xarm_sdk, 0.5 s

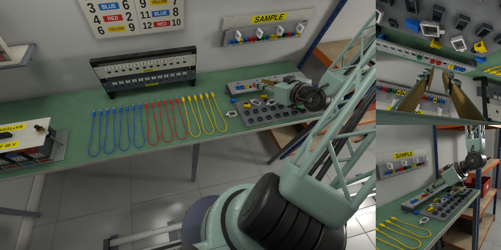R 623 -337 950, 84 6 -53, -13 99 -9, 29. Base. Camera 48 195 1579, 53 -12 -84, -22 -98 0
arm.set_servo_cartesian([622.8, -336.9, 950.4, -170.0, 57.4, -163.9])
arm.set_gripper_position(142)
base.move(0.0, 0.0, 0.0)

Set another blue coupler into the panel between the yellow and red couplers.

arm.set_servo_cartesian([618.3, -291.8, 953.3, -166.5, 40.8, -145.8])
base.move(-0.1, -0.1, 0.0)
